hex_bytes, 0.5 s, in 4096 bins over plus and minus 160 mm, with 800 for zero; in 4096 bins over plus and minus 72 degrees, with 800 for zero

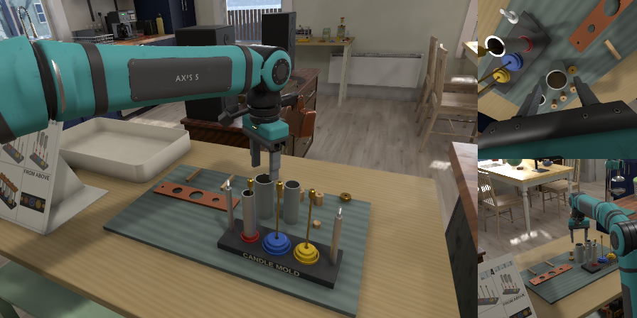R 42 344 589, 0 100 1, -50 -1 87, 62. Camera 489, -2 48 88, 100 5 0

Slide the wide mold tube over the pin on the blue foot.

8167FE94C80E8038006F1
